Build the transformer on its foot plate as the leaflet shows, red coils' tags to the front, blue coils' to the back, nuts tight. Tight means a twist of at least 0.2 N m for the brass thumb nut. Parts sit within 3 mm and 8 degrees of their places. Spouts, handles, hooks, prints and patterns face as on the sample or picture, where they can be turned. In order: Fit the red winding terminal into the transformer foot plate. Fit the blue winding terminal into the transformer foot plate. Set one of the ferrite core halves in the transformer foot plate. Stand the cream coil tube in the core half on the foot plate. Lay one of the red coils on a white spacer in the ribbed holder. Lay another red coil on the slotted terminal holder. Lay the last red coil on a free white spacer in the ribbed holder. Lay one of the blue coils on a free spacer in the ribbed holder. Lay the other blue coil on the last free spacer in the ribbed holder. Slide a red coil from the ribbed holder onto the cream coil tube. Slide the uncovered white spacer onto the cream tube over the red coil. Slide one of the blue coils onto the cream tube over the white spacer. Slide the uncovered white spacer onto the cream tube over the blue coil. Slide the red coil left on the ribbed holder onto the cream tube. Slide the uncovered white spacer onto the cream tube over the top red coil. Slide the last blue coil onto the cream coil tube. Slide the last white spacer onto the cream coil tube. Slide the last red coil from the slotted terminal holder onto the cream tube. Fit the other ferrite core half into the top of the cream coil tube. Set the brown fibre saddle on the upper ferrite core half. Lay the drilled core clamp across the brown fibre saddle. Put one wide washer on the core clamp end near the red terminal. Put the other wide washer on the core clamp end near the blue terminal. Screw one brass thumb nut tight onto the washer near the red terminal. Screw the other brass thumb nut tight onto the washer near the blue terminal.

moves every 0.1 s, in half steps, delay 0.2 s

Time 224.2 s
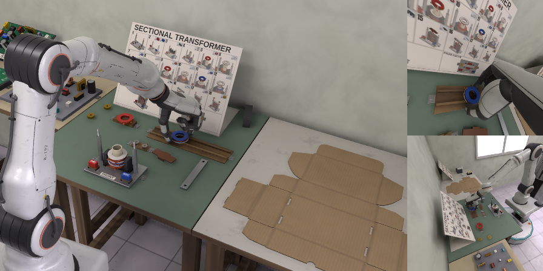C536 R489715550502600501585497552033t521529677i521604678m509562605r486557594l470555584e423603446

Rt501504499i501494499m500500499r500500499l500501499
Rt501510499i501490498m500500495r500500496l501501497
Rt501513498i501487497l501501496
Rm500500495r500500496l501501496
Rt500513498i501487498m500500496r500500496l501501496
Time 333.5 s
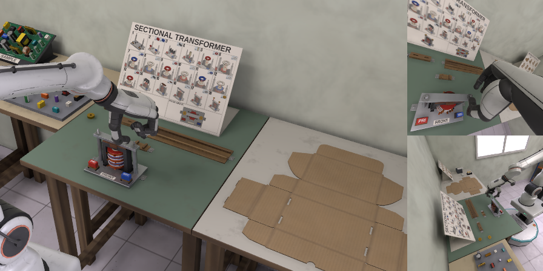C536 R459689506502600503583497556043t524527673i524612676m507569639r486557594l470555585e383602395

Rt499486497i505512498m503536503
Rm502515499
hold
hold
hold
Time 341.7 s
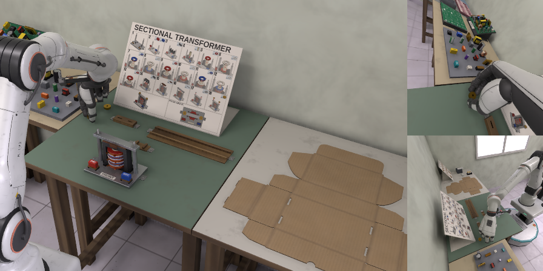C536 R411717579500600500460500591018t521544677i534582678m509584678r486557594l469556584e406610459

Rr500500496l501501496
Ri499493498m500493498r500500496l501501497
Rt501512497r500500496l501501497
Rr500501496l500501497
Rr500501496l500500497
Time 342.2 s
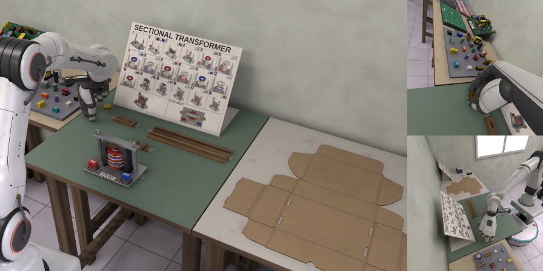C536 R411717579500600500460500591015t522547676i534582678m509583678r486557588l470557579e406610459

Rr500501496l500501497
hold
R500492496500498500500r499501497l500501497
R500478494
R507462481500492500500r499502498l500501498
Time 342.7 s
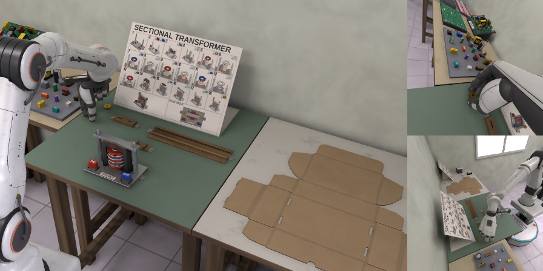C536 R411717579500600500459500591015t521546676i534582678m509583678r486558583l470559575e406610459

R514456458500478500500
R521456440500470500500
R525456430500466500500r500502499
R525456426499462502500
R525456424497462501500
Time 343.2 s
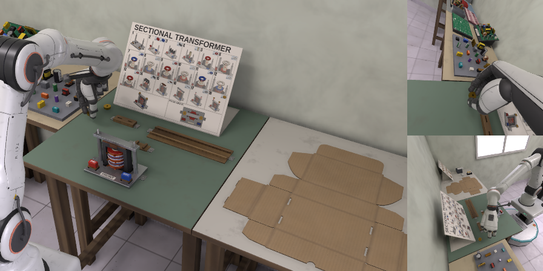C536 R414708569501600501444500583015t521546676i534582678m509583678r485560580l469560572e407606451

R527456425496462500500
R525456424496462500500
R525456424496462500500
R525456426495462502500
R525456426495462502500
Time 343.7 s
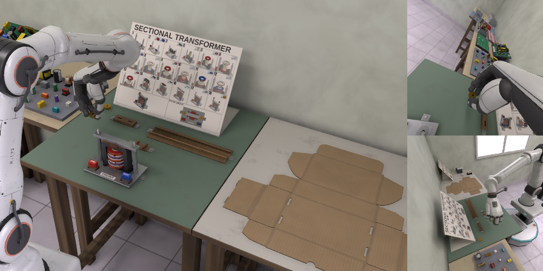C536 R421696548501600502419500558015t521546676i534582678m509583678r486561580l469560572e408603442

R527458425496462500500
R526456427496462500500
R524456428494462500500
R520470437494468500500
R516492455496478500500
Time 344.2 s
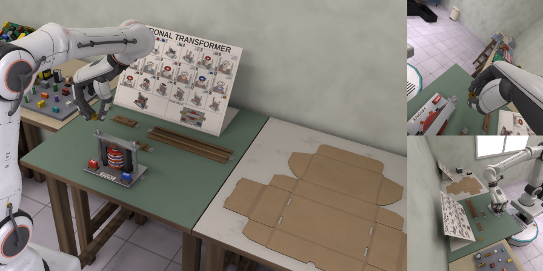C536 R427684528501600503403500525015t521546676i534582678m509583678r486561580l469560572e408602436

R510510474496486500500
R504516489
R501514496496498500500
hold
hold
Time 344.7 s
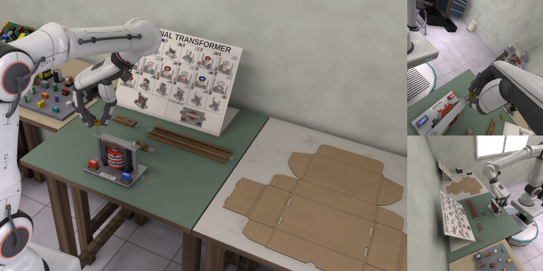C536 R430684520500600501401500511015t521546676i534582678m509583678r486561580l469560572e408602436

R499498497
hold
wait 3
R503502499
R503506497
R503506497
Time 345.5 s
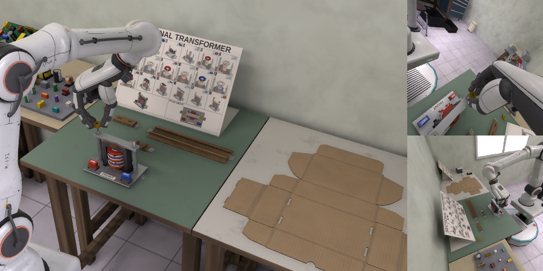C536 R430685520500600500401500510015t521546676i534582678m509583678r486561580l469560572e409602437

R501506498
R500510500
R499512497
R499512497
R501510498
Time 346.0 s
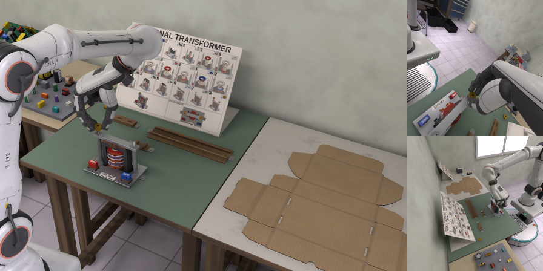C536 R431688520500600500401500510015t521546676i534582678m509583678r486561580l469560572e409602437

R501506498
hold
hold
R501500498500526500500t503518495i498491497m499490496
R501500498500556500500t503520494i497490496m499489495
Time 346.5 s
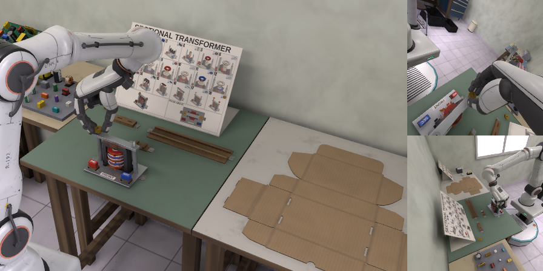C536 R431689520500600500401500510015t521546676i534582678m509583678r486561580l469560572e409602437

R501498498500578500500
R501500498500590500500m500490495
R501498498503592499500
R501498498503588497500
R501498498503580497500
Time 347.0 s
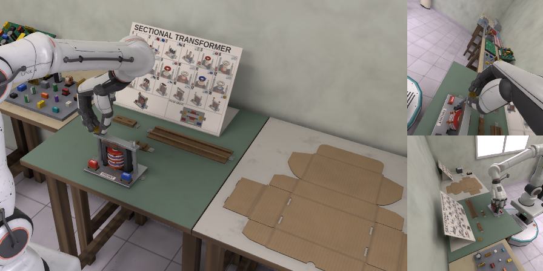C536 R431689520499600498431501573014t522547676i534582678m508582678r486561580l469560572e398599421

R501498498503566497500
R501498498503558497500
R501500498501556498500
R501500498501552498500
R501500498501546496500
